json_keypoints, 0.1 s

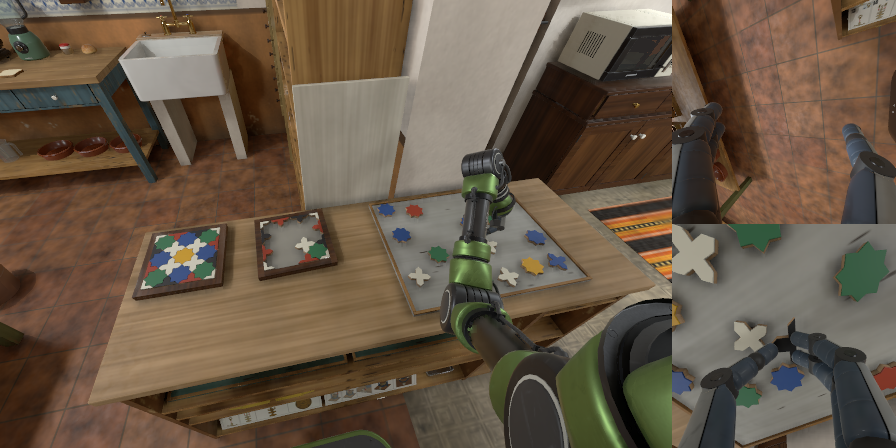R 562 -541 870, 1 1 -100, 43 90 1, 14, tips 0 -15 145, 12 16 147, -12 16 147. L 166 491 651, 13 42 -90, -27 -85 -44, 126, tips 0 75 145, 12 -74 147, -12 -74 146. Base. Head -12 47. Camera 111 -18 1499, 66 -14 -73, -21 -98 0
{"right": {"points": [560.1, -542.3, 990.3, 554.5, -556.5, 870.1, 569.1, -525.8, 870.6], "thumb": [0.0, -15.4, 144.9], "index": [11.5, 15.8, 146.8], "middle": [-11.5, 15.7, 146.8]}, "left": {"points": [149.8, 440.5, 758.2, 145.9, 428.7, 618.3, 185.8, 553.5, 682.9], "thumb": [0.0, 75.0, 145.1], "index": [11.5, -74.1, 146.8], "middle": [-11.5, -73.8, 146.5]}, "base": [0.0, 0.0, 0.000], "head": [-0.210, 0.822]}

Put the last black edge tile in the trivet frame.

{"right": {"points": [568.2, -449.3, 990.4, 567.2, -456.5, 870.2, 569.6, -436.6, 870.7], "thumb": [0.0, -7.6, 142.1], "index": [11.5, 9.5, 144.8], "middle": [-11.5, 9.5, 144.8]}, "left": {"points": [149.7, 440.6, 758.2, 145.8, 428.6, 618.3, 185.8, 553.5, 682.8], "thumb": [0.0, 75.2, 145.0], "index": [11.5, -73.9, 146.1], "middle": [-11.5, -73.9, 146.2]}}
